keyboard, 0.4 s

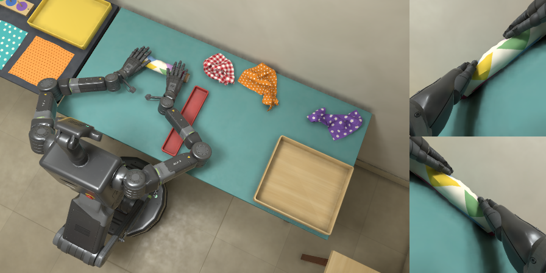R -145 1635 782, 13 85 50, 22 -52 83, 29, tips 56 104 74, 27 143 97, 4 154 102, -17 145 98, -40 122 85. L -325 1636 868, 30 85 42, -49 52 -70, 29, tips 55 -105 73, 27 -144 96, 4 -153 102, -18 -145 98, -40 -122 85. Base. Camera 1626, 1 96 28, 100 -1 0

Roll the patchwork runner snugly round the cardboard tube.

R> d5 w11 L> d5 w10 z2 thumb 0 1 1
